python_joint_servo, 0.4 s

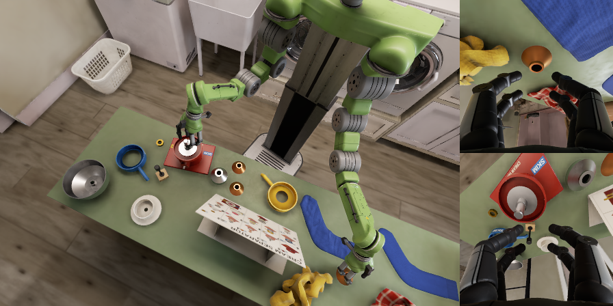R joints 6 -9 86 48 48 -135 -34, 577 -260 244, 32 -7 -95, 22 98 0, 40, tips 18 -28 147, 18 28 147, -18 27 146, -18 -28 146. L joints 37 17 29 60 17 -93 -42, 551 602 83, 27 42 -87, -84 54 0, 48, tips 18 32 147, 18 -32 146, -18 -32 146, -18 32 146. Torso joints 779. Base. Camera 837 148 1080, -35 -25 -90, -63 78 3
right.servo_j([0.108, -0.150, 1.494, 0.841, 0.839, -2.356, -0.598])
right.gripper.move(0.040)
right.move_thumb(0.018, -0.028, 0.147)
right.move_index(0.018, 0.028, 0.147)
right.move_middle(-0.018, 0.027, 0.146)
right.move_ring(-0.018, -0.028, 0.146)
left.servo_j([0.638, 0.300, 0.506, 1.039, 0.299, -1.616, -0.733])
left.gripper.move(0.048)
left.move_thumb(0.018, 0.032, 0.147)
left.move_index(0.018, -0.032, 0.146)
left.move_middle(-0.018, -0.032, 0.146)
left.move_ring(-0.018, 0.032, 0.146)
torso.move(0.779)
base.move(0.000, 0.000, 0.000)

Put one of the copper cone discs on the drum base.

right.gripper.move(0.041)
right.move_index(0.018, 0.029, 0.146)
right.move_middle(-0.018, 0.028, 0.146)
right.move_ring(-0.018, -0.028, 0.147)
left.servo_j([0.653, 0.392, 0.403, 0.932, 0.238, -1.458, -0.785])
left.gripper.move(0.049)
left.move_thumb(0.018, 0.033, 0.147)
left.move_index(0.018, -0.033, 0.146)
left.move_middle(-0.018, -0.033, 0.146)
left.move_ring(-0.018, 0.033, 0.146)
